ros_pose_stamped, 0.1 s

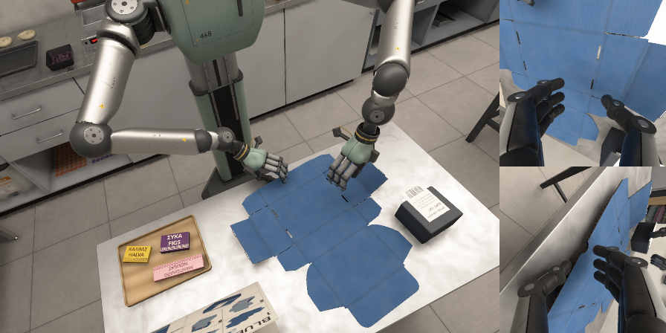R 446 2 34, 48 55 -69, 40 56 72, 33, tips 0 -26 145, 23 24 147, 0 24 147, -23 24 147. L 595 158 107, 9 -29 -95, -15 94 -31, 56, tips 0 38 145, 23 -36 147, 0 -36 147, -23 -36 147. Base. Camera 962 -247 867, -58 18 -80, 43 90 -11
right_pose: {position: {x: 0.4462, y: 0.0020, z: 0.0337}, orientation: {x: 0.291, y: 0.871, z: 0.365, w: 0.152}}
right_gripper: {position: 0.0325}
right_thumb: {thumb_x: 0.0000, thumb_y: -0.0261, thumb_z: 0.1449}
right_index: {index_x: 0.0230, index_y: 0.0241, index_z: 0.1470}
right_middle: {middle_x: 0.0000, middle_y: 0.0241, middle_z: 0.1470}
right_ring: {ring_x: -0.0230, ring_y: 0.0241, ring_z: 0.1470}
left_pose: {position: {x: 0.5949, y: 0.1584, z: 0.1065}, orientation: {x: -0.081, y: 0.984, z: -0.152, w: 0.033}}
left_gripper: {position: 0.0559}
left_thumb: {thumb_x: 0.0000, thumb_y: 0.0377, thumb_z: 0.1448}
left_index: {index_x: 0.0230, index_y: -0.0359, index_z: 0.1467}
left_middle: {middle_x: 0.0000, middle_y: -0.0359, middle_z: 0.1467}
left_ring: {ring_x: -0.0230, ring_y: -0.0358, ring_z: 0.1466}
base: {forward: 0.0000, left: 0.0000, turn_left: 0.000}

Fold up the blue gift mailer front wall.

right_pose: {position: {x: 0.4461, y: 0.0019, z: 0.0338}, orientation: {x: 0.291, y: 0.871, z: 0.365, w: 0.152}}
right_gripper: {position: 0.0317}
right_thumb: {thumb_x: 0.0000, thumb_y: -0.0251, thumb_z: 0.1449}
right_index: {index_x: 0.0230, index_y: 0.0242, index_z: 0.1469}
right_middle: {middle_x: 0.0000, middle_y: 0.0242, middle_z: 0.1469}
right_ring: {ring_x: -0.0230, ring_y: 0.0243, ring_z: 0.1469}
left_pose: {position: {x: 0.6023, y: 0.1238, z: 0.1011}, orientation: {x: -0.068, y: 0.994, z: -0.086, w: 0.021}}
left_gripper: {position: 0.0608}
left_thumb: {thumb_x: 0.0000, thumb_y: 0.0417, thumb_z: 0.1448}
left_index: {index_x: 0.0230, index_y: -0.0399, index_z: 0.1467}
left_middle: {middle_x: 0.0000, middle_y: -0.0399, middle_z: 0.1467}
left_ring: {ring_x: -0.0230, ring_y: -0.0408, ring_z: 0.1466}
base: {forward: 0.0000, left: -0.0001, turn_left: 0.000}
